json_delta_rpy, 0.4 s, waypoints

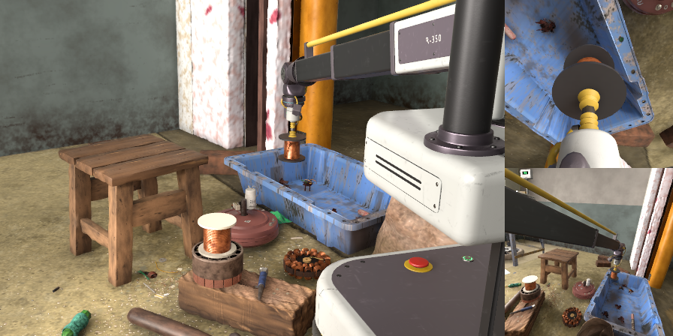R 1054 -25 252, 0 0 -100, 0 100 0, 0. Camera -623 593 737, 91 -27 -31, -28 -96 1

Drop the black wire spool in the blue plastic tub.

{"arm": {"position": {"x": 12.1, "y": -51.2, "z": -114.7}, "rotation": {"roll": 0.0, "pitch": -0.1, "yaw": 0.0}}}
